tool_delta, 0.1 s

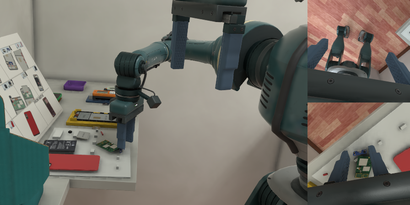R -47 381 811, 0 100 0, -38 0 -92, 37. L 73 99 468, 0 100 0, -45 0 90, 110. Camera 421, 2 31 95, 100 -8 0

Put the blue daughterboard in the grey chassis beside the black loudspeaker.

R500500505500500500500 L500500500
